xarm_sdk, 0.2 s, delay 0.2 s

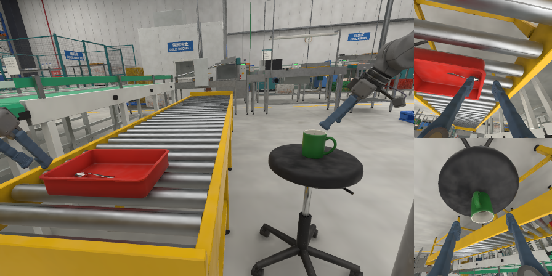R 532 -334 129, 49 29 -82, -50 87 0, 112. L 546 594 109, 47 -18 -87, 35 94 0, 46. Camera -43 245 304, 93 -20 -30, -23 -97 -5
right.set_servo_cartesian([531.6, -334.3, 128.5, -179.9, 34.8, -149.9])
right.set_gripper_position(768)
left.set_servo_cartesian([545.6, 593.9, 108.6, 180.0, 30.0, 159.4])
left.set_gripper_position(315)

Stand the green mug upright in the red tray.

right.set_servo_cartesian([544.5, -327.2, 108.6, -179.9, 34.8, -149.9])
left.set_servo_cartesian([559.9, 587.9, 85.1, 179.9, 30.0, 158.9])
